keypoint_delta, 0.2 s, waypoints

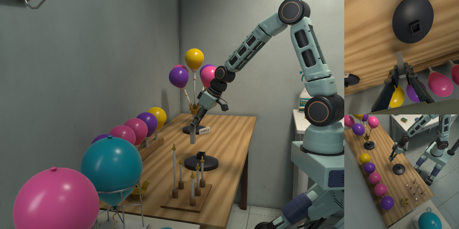R 87 370 1409, -47 85 23, -44 0 -90, 19. Base. Camera 517, -1 22 98, 100 3 0

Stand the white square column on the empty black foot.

R514489459489500476507500505 B500500500
